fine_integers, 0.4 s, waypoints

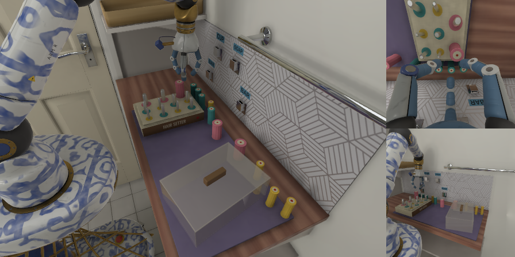R 460 369 155, -7 2 -100, 22 97 1, 41, tips 0 -29 147, 25 14 146, -25 14 147. Base. Camera 430 -358 523, 5 75 -66, 99 -10 -3
45978,36854,15516,-3470,-30542,-246,4115,0,-2860,14669,2474,1445,14615,-2471,1416,14653,0,0,0

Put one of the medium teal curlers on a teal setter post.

51248,34826,10872,-2199,-29491,-455,2298,0,-2226,14454,1845,1097,14411,-1730,1012,14391,1,13,0
